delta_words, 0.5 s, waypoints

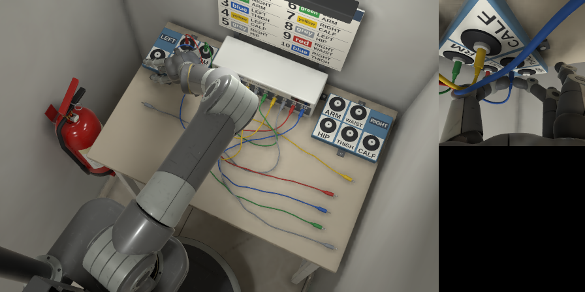R -191 1408 864, -31 68 67, -89 3 -45, 4, tips 0 -16 159, 30 94 176, 0 11 161, -30 94 176. Base. Camera 1470, -3 93 36, 100 3 0

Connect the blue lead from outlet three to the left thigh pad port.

R down 7 tipaway 0 close 4t500517489i500500500m500474482r500500500 B500500500
